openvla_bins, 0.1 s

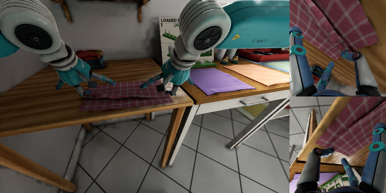R 84 -38 368, -8 41 91, -13 -91 40, 29, tips 0 -20 123, 96 0 108, 0 22 124, -96 0 109. L -212 -37 364, -7 41 91, 14 91 -40, 27, tips 0 19 124, 96 0 108, 0 -21 124, -96 0 109. Base. Head -11 37. Camera 997, 0 -80 -61

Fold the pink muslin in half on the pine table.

127 126 128 114 130 125 34 128 134 126 127 128 129 128 121 126 130 128 130 127 126 129 114 129 127 28 128 121 126 127 128 129 128 135 126 130 128 130 128 128 128 128 128
